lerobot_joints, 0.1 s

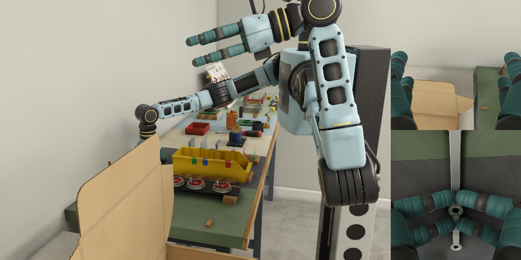R joints 63 10 -69 52 60 -86 52, 575 -88 856, 0 0 -100, 97 -23 0, 0, tips 19 -8 108, 19 8 108, -19 8 108, -19 -8 108. L joints -3 56 79 141 -90 95 -76, 338 400 1325, 95 -8 -29, -10 -99 -4, 112, tips 19 66 131, 19 -66 131, -19 -66 131, -19 66 131. Torso joints 737. Base. Camera 289 1081 1366, 9 -95 -28, -100 -9 -1
{"right_j1.pos": 63.5, "right_j2.pos": 9.8, "right_j3.pos": -68.6, "right_j4.pos": 51.9, "right_j5.pos": 59.6, "right_j6.pos": -85.8, "right_j7.pos": 51.6, "right_grip.pos": 0, "right_thumb_x.pos": 18.5, "right_thumb_y.pos": -8.1, "right_thumb_z.pos": 108.1, "right_index_x.pos": 18.6, "right_index_y.pos": 7.8, "right_index_z.pos": 108.4, "right_middle_x.pos": -18.6, "right_middle_y.pos": 7.7, "right_middle_z.pos": 108.3, "right_ring_x.pos": -18.6, "right_ring_y.pos": -8.2, "right_ring_z.pos": 108.1, "left_j1.pos": -2.7, "left_j2.pos": 56.3, "left_j3.pos": 78.8, "left_j4.pos": 140.6, "left_j5.pos": -90.0, "left_j6.pos": 95.1, "left_j7.pos": -75.8, "left_grip.pos": 100, "left_thumb_x.pos": 18.6, "left_thumb_y.pos": 66.1, "left_thumb_z.pos": 131.0, "left_index_x.pos": 18.6, "left_index_y.pos": -66.2, "left_index_z.pos": 131.0, "left_middle_x.pos": -18.6, "left_middle_y.pos": -66.2, "left_middle_z.pos": 131.0, "left_ring_x.pos": -18.6, "left_ring_y.pos": 66.2, "left_ring_z.pos": 131.0, "t1.pos": 737.3, "forward.pos": 0.0, "left.pos": 0.0, "turn_left.pos": 0.0}

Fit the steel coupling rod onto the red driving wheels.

{"right_j1.pos": 63.8, "right_j2.pos": 9.9, "right_j3.pos": -68.4, "right_j4.pos": 52.2, "right_j5.pos": 59.7, "right_j6.pos": -86.3, "right_j7.pos": 51.7, "right_grip.pos": 0, "right_thumb_x.pos": 18.5, "right_thumb_y.pos": -6.0, "right_thumb_z.pos": 106.8, "right_index_x.pos": 18.6, "right_index_y.pos": 4.0, "right_index_z.pos": 106.0, "right_middle_x.pos": -18.6, "right_middle_y.pos": 3.8, "right_middle_z.pos": 105.9, "right_ring_x.pos": -18.6, "right_ring_y.pos": -4.2, "right_ring_z.pos": 105.7, "left_j1.pos": -2.7, "left_j2.pos": 56.3, "left_j3.pos": 78.9, "left_j4.pos": 140.6, "left_j5.pos": -90.0, "left_j6.pos": 95.1, "left_j7.pos": -75.8, "left_grip.pos": 100, "left_thumb_x.pos": 18.6, "left_thumb_y.pos": 66.1, "left_thumb_z.pos": 131.0, "left_index_x.pos": 18.6, "left_index_y.pos": -66.2, "left_index_z.pos": 131.0, "left_middle_x.pos": -18.6, "left_middle_y.pos": -66.2, "left_middle_z.pos": 131.0, "left_ring_x.pos": -18.6, "left_ring_y.pos": 66.2, "left_ring_z.pos": 131.0, "t1.pos": 737.4, "forward.pos": -0.2, "left.pos": -0.2, "turn_left.pos": 0.0}
